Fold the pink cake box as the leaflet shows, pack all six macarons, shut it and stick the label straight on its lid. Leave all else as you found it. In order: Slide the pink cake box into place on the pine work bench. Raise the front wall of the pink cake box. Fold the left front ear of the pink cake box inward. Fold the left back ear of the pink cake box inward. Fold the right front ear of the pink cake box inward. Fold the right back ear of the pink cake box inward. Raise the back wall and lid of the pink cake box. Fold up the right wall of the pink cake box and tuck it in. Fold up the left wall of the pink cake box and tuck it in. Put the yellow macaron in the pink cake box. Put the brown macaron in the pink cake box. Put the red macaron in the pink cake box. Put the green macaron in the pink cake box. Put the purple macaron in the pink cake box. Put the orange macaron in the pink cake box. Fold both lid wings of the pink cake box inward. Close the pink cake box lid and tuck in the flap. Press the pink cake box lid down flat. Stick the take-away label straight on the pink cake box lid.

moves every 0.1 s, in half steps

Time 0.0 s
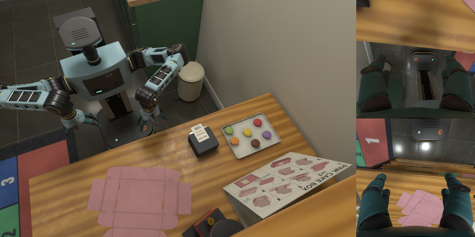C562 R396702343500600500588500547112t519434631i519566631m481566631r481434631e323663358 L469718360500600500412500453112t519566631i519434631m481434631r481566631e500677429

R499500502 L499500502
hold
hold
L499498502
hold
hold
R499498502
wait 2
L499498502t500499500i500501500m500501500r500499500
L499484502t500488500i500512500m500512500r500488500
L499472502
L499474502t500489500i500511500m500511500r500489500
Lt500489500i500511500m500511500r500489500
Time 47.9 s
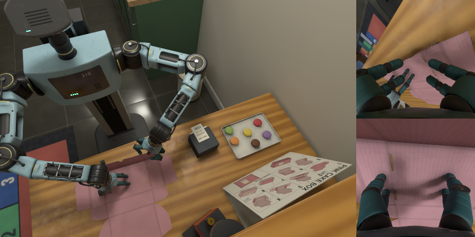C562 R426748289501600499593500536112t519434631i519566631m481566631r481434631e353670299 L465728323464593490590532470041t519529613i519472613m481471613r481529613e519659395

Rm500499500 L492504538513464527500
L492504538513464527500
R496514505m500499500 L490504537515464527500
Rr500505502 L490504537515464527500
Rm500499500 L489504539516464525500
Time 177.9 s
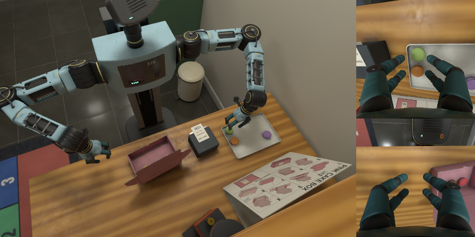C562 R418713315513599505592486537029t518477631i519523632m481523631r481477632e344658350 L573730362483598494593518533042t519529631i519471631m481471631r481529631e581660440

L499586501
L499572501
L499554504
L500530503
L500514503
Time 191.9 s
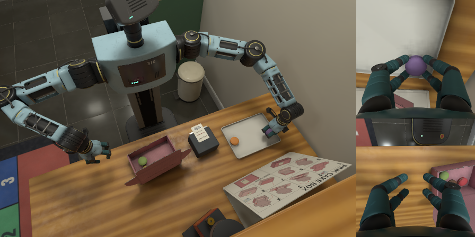C562 R418713315512599505592487537029t518477631i519523632m481523631r481477632e344658350 L622736356500600500587500549025t519521630i519480631m481480630r481521631e582660419

L385450493
Re501500499 L368466490500500500500e502484538
L363478490
L360482490
L358482492
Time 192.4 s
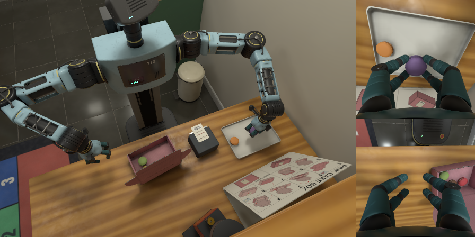C562 R418713315512599505592486537029t518477631i519523632m481523631r481477632e344658350 L596729353502600500587498549025t519521630i519480631m481480630r481521631e583657427

L358482492
L358482492
L358484492e498490470
L360484490e498486459
L360484490
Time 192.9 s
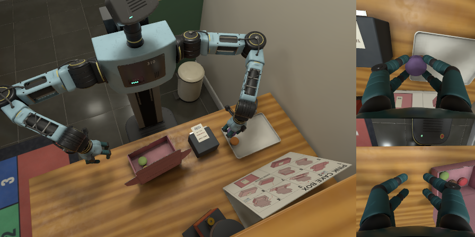C562 R418713315512599505592487537029t518477631i519523632m481523631r481477632e344658350 L566725351502600500587498549025t519521630i519480631m481480630r481521631e583656424

L358482492
L358482492
L358482492
L358484492e477484411
L358484492e465482400
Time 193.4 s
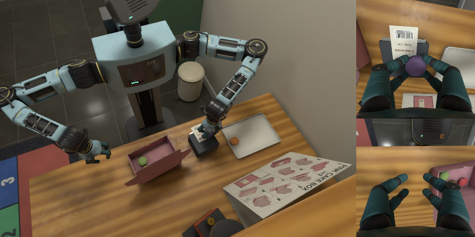C562 R418713315512599505592487537029t518477631i519523632m481523631r481477632e344658350 L539722348502600500587498549025t519521630i519480631m481480630r481521631e580653408

L358484492e457478398
L360486488
L362490482
L364496469
L368504459
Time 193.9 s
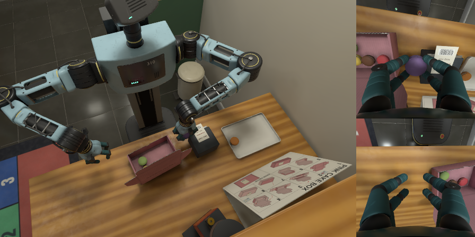C562 R418713315512599505592487537029t518477631i519523632m481523631r481477632e344658350 L507719343502600501587498549025t519521630i519480631m481480630r481521631e568650385

L369510449e402506400
L373516442
L376518439
L380524440
L396544450
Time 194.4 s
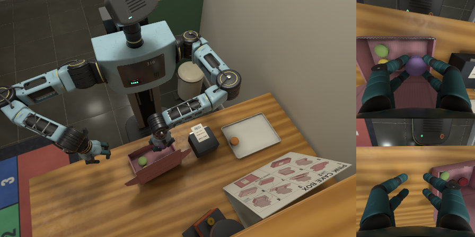C562 R417713315512599505592487537029t518477631i519523632m481523631r481477632e344658350 L481722331502600501587498549025t519521630i519480631m481480630r481521631e546653366

L417572462
L450596477e434550476
L476608491
L493596499
L499574501
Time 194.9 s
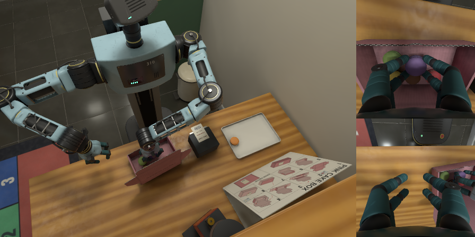C562 R417713315513599505592486537029t518477631i519523632m481523631r481477632e344658350 L470741325501600501587498549025t519521630i519480631m481480630r481521631e533663361

L500544503
hold
hold
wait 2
L501500501
hold
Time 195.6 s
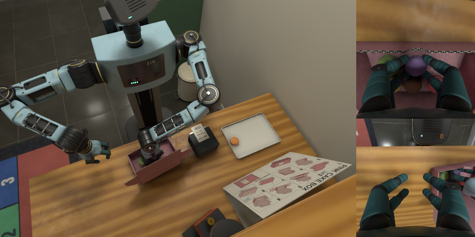C562 R417713315513599505592486537029t518477631i519523632m481523631r481477632e344658350 L470746325501600500587499549025t519521630i519480631m481480630r481521631e532666361

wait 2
L501498501
Lt499496500i501507498m501505499r501492498
hold
L500500503
Lt500497499i500505499m500504499r500494498
Lt500499500i500501500m500501500r500498500
Lt500502500i500499500m500499500r500501500
Lt500504500i500497500m500497500r500504500
Lt500504500i500496500m500496500r500504500
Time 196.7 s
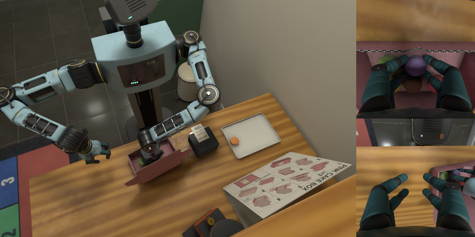C562 R417713315513599505592486537029t518477631i519523632m481523631r481477632e344658350 L470746325501600500587499549029t519523631i519478631m481478631r481523631e532666361

hold
Li500497500
Lt500501500m500498500r500501500
Li500498500r500501500
Lr500501500
L501492501t500501500m500499500
L500468503
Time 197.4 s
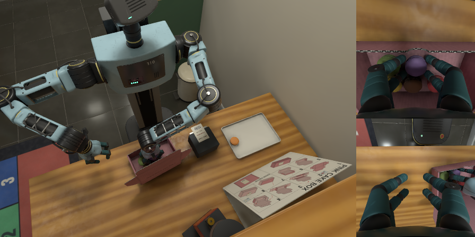C562 R417713315513599505592486537029t518477631i519523632m481523631r481477632e344658350 L470745325501600500587499549037t519526631i519473631m481474631r481526631e532666361

L502436504
L502402504
L510386507500504500500
L537394522500512497500e546442516
L570416539501524496500e571448530
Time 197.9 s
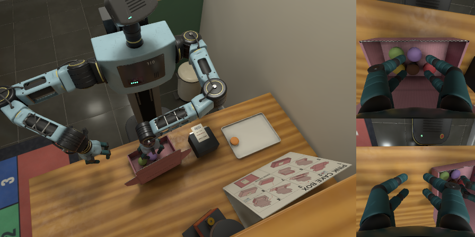C562 R417713315513599505592486537029t518477631i519523632m481523631r481477632e344658350 L471727326501600500588500547038t519527631i519473631m481473631r481527631e537657362

L597446554500532494500e593460545
L613468564500538494500e599474556
L620482568500540494500e605482570
L623488568501542493500t500502500i500498500m500498500r500503500e599486578
L624490561501544493500e595488588
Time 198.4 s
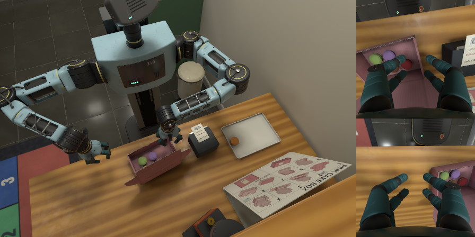C562 R418713315513599505592486537029t518477631i519523632m481523631r481477632e344658350 L494719338504600497598497522038t519527631i519473631m481473631r481527631e559651375

L626494551501546493500r500502500e587494594
L622500537501546493500e574500593
L619506523503548491500e560500588
L616510512503548491500
L616510506500548492500
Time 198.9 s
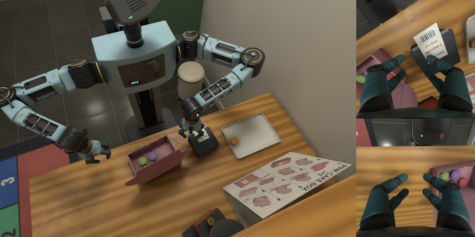C562 R418713315513599505592486537029t518477631i519523632m481523631r481477632e344658350 L520719345507600496599493488041t519529631i519471631m481472631r481529631e575650395

L615510504500548492500
L615512504500548492500
L615512504498548493500
L615512504498548493500
L615512504498548493500e514510569
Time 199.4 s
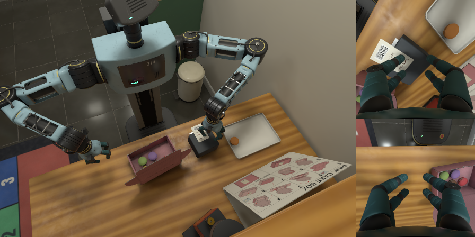C562 R418713315513599505592486537029t518477631i519523632m481523631r481477632e344658350 L544722346509599492588488454041t519529631i519471631m481472631r481529631e581653413

L615512504500546492500e510506562
L616512503500546492500
L613512503498548493500
L613510503498548493500
L606510505498544493500
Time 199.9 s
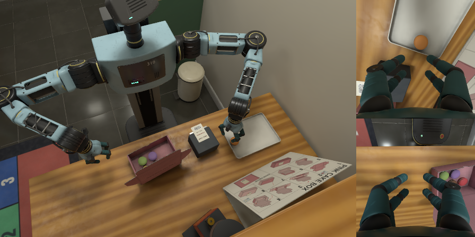C562 R418713315513599505592486537029t518477631i519523632m481523631r481477632e344658350 L568724346509599488566485427041t519529631i519471631m481472631r481529631e583655425

L574506504498530493500
hold
L511500503
hold
hold
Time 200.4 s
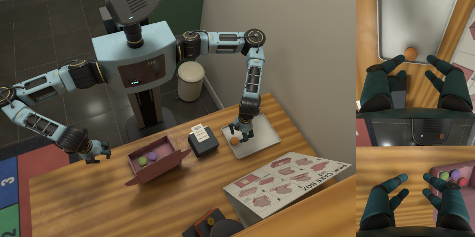C562 R418713315513599505592486537029t518477631i519523632m481523631r481477632e344658350 L578725346511598486556483419041t519529631i519471631m481472631r481529631e583656429

L499506501
L500534500
L500564500499500501500
L499584501
L499584501e501512479
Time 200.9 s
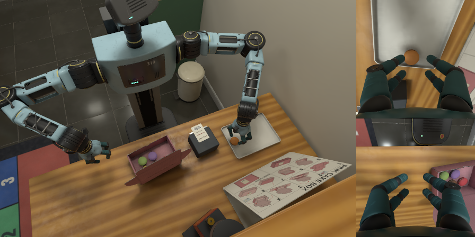C562 R418713315513599505592486537029t518477631i519523632m481523631r481477632e344658350 L578734346510599486556483419041t519529631i519471631m481472631r481529631e583658427

L500570503
L500552503
L499532504
hold
L499504501
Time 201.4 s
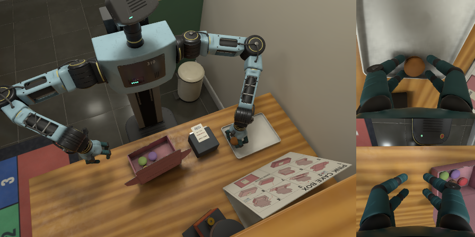C562 R418713315512599505592486537029t518477631i519523632m481523631r481477632e344658350 L578745346510598486556483419041t519529631i519471631m481472631r481529631e583660424

Lt500496500i500505500m500504500r500495500
hold
Lt500496500i500505500m500504500
Lt500496500i500505500m500504500r500495500
Lt500496500i500505500m500504500
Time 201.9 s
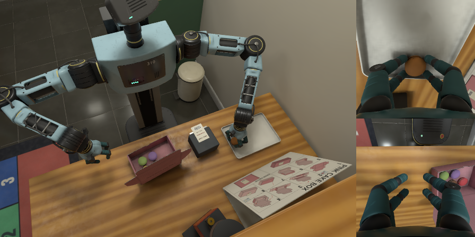C562 R418713315512599505592486537029t518477631i519523632m481523631r481477632e344658350 L578745346510598486556482419031t519524631i519477631m481476631r481524631e583660424

Lt500496500i500505500m500504500r500495500
Lt500501500i500501500m500500501r500499500
Lt500498499i500506498m500505498r500494498
Lt500495498i500509497m500509497r500491497
Lt500495499
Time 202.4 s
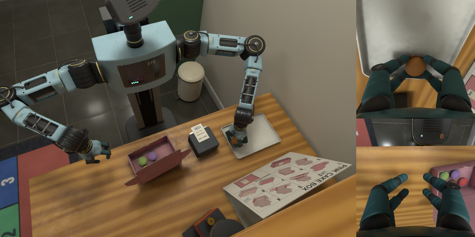C562 R418713315512599505592486537029t518477631i519523632m481523631r481477632e344658350 L578745346510598486556482419026t519522630i519479631m481478630r481522631e583660424

Lm500507498
hold
hold
L500464503
L499428501
L492396500500498500500
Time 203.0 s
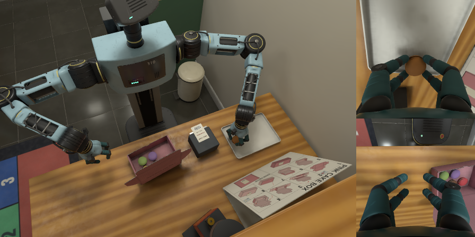C562 R418713315512599505592486537029t518477631i519523632m481523631r481477632e344658350 L578738346510598485556482419025t519521630i519480631m481478630r481522631e583659426

L479386499500492500500
L452406495500480500500
L423438490501466501500e498478465
L404468488501458501500e496478444
L395482485501454501500
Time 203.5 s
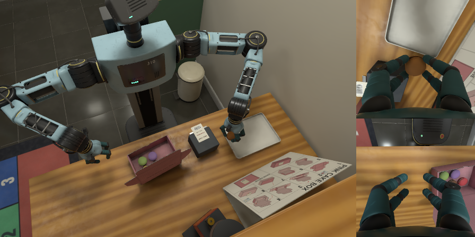C562 R418713315512599505592487537029t518477631i519523632m481523631r481477632e344657350 L565722344513598488571482432025t519521630i519480631m481478630r481522631e583655424

L394488487500454500500
L394490490500454500500
L394490490499454501500
L395490488499454501500
L394490487500454503500e467484410
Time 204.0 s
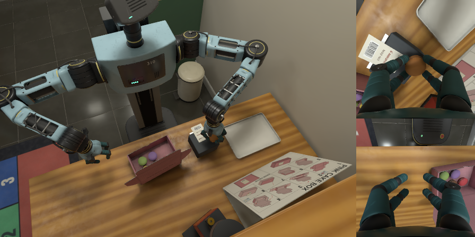C562 R418713315512599505592487537029t518477631i519523632m481523631r481477632e344658350 L542720341516598492590482460025t519521630i519480631m481478630r481522631e580652407

L394492487501454501500
L395490488501454501500
L395490488499454501500
L395490488499452501500
L395492488499454501500
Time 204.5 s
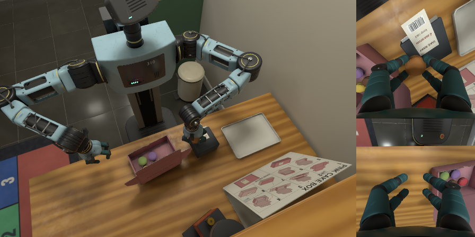C562 R418713315512599505592487537029t518477631i519523632m481523631r481477632e344658350 L519718338518598499598482493025t519521630i519480631m481478630r481522631e570650387

L395492488499454501500e430496422
L395494488499454501500e428496428
L395500488499454501500e425502434
L394508487500454503500e421508438
L394516484499454501500
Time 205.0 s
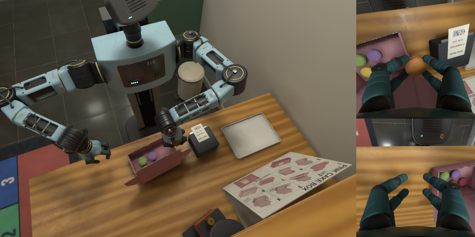C562 R417713315512599505592486537029t518477631i519523632m481523631r481477632e344658350 L497719335517598505595482526025t519521630i519480631m481478630r481522631e554650371

L396528484499454501500
L412554488499462501500
L433580492499470501500
L460602495
L484610499497492503500
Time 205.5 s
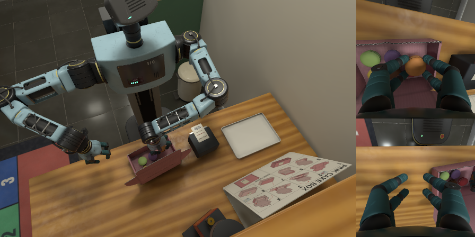C562 R417713315513599505592486537029t518477631i519523632m481523631r481477632e344658350 L481733332516598509586481548025t519521630i519480631m481478630r481522631e538658362

L497596500e486548497
L503572503e490532499
L504540501
L503518503
hold
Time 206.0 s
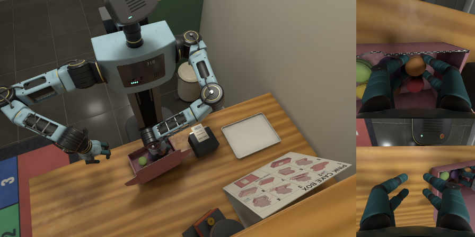C562 R417713315513599505592486537029t518477631i519523632m481523631r481477632e344658350 L480745332515598509586483548025t519521630i519480631m481478630r481522631e535665362

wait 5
L503498503
hold
hold
hold
Li500505499m500505499r500494499
Lt500499500i500502500m500502500r500498500
Lt500501500i500499500m500499500r500501500
Lt500503500i500497500m500497500r500503500
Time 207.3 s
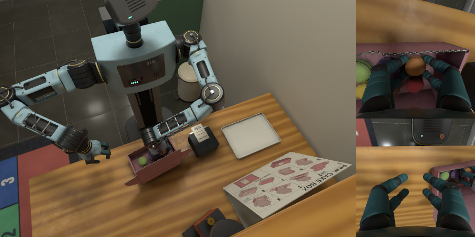C562 R417713315513599505592486537029t518477631i519523632m481523631r481477632e344658350 L481745332515599508586483548027t519522631i519479631m481477631r481523631e536665362

Lt500504500i500496500m500496500r500504500
hold
Lr500501500
Li500498500
hold
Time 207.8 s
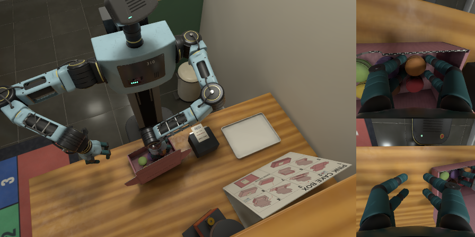C562 R417713315513599505592486537029t518477631i519523632m481523631r481477632e344658350 L481745332515599508586483548035t519526631i519474631m481473631r481526631e536665362

hold
L502496504m500501500
L502472504
L501442501t500501500m500501500
L501410501m500499500r500501500
L506392503t499503500i500497500m500497500r500503500
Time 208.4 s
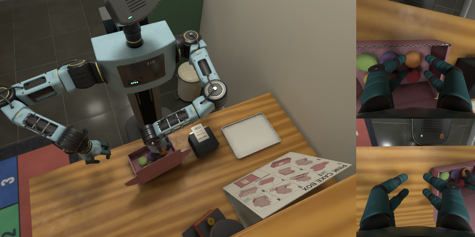C562 R417713315513599505592486537029t518477631i519523632m481523631r481477632e344658350 L481735332515599508586483548037t519526631i519474631m481474631r481526631e538661362

L527392512499502504500e541442517
L554406521497504509500
L584438531495506514500
L607466539493508516500
L618484544493510519500
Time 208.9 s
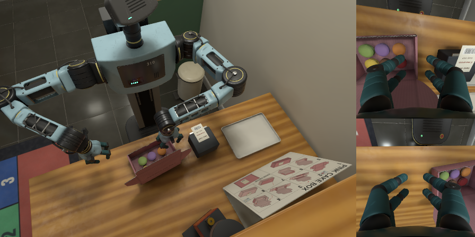C562 R418713315513599505592486537029t518477631i519523632m481523631r481477632e344658350 L495720337507600503589493545041t518529631i519471631m481471631r481529631e554652371

L623492545492510520500
L623494545492510520500e609506629
L623496545492508520500e594508639
L623496545492508520500
L616496544492508517500
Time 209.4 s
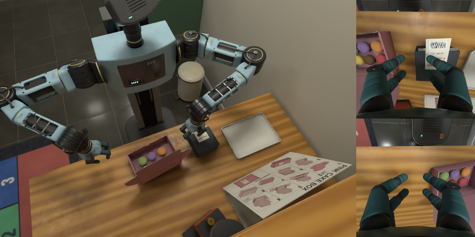C562 R418713315513599505592486537029t518477631i519523632m481523631r481477632e344658350 L521718346491600496592510539041t518529631i519471631m481471631r481529631e577654399

L583498532495506511500
L543500519497504506500
L513500507
hold
hold
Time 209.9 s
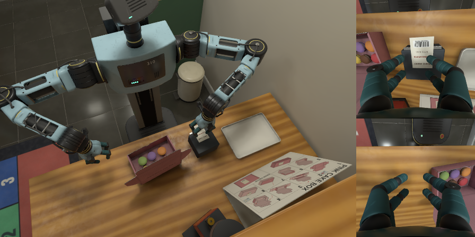C562 R418713315513599505592486537029t518477631i519523632m481523631r481477632e344658350 L528718349487599495592514537041t518529631i519471631m481471631r481529631e581655413

hold
hold
R503498503 B499499500
B499498501
R504500501 B498497501
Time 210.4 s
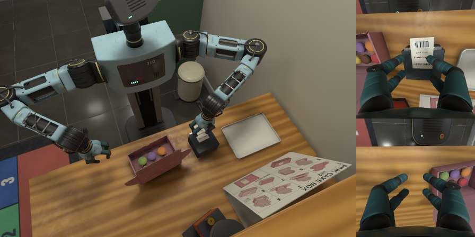C562 R418713315512599505592486537029t518477631i519523632m481523631r481477632e344657350 L528718349487599495592514537041t518529631i519471631m481471631r481529631e581655413

R506500500 B498496502
R510500501500502500500 B497495502
R511498500 B496494502
R514498500 B496493503
R514498500 B495492504
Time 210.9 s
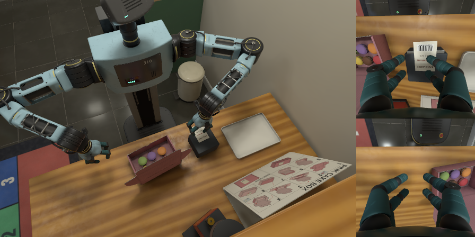C562 R417713315512599505592487538029t518477631i519523632m481523631r481477632e342656347 L525718350487599494592514538041t518529631i519471631m481471631r481529631e578655414

R518500498500502500500 B495491504
R520500500 B494491504
R521500498 B494490504
R523498500499504499500 B493489504
R523498500 B493489505
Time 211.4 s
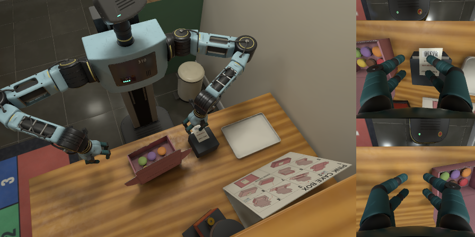C562 R417713315512599505592487537029t518477631i519523632m481523631r481477632e340654342 L520718352487599494591514539041t518529631i519471631m481471631r481529631e571655417

R524498499 B493488505
R525498497500502500500 B492487505
R527500496 B492487506
R527500499500504500500 B492487506
R530498499 B492486506
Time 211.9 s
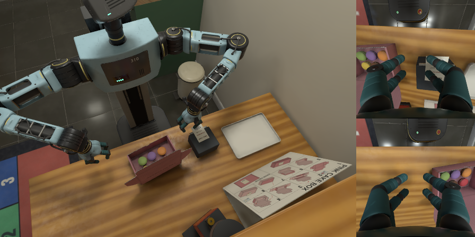C562 R417713315512599506592487537029t518477631i519523632m481523631r481477632e338651336 L513718355487599494590514541041t518529631i519471631m481471631r481529631e563655421

R530498499499504499500 B491486506
R528498498 B491486506
R528498498499504499500 B491486506
R530500497 B491485506
R530500497500504500500 L501500501 B492485506
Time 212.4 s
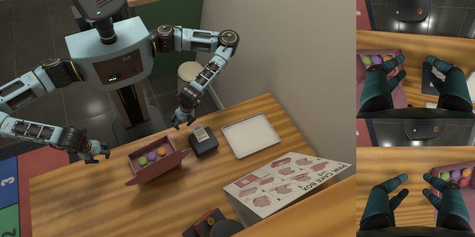C562 R417713315512599505592487537029t518477631i519523632m481523631r481477632e336648331 L505718358488599494589514543041t518529631i519471631m481471631r481529631e554655425

R530500497 B492486506
R530498497 B491487506
R530498500500502500500e528484483 B491487506
R528498502499504499500 B492486505
R527498498 B492487505
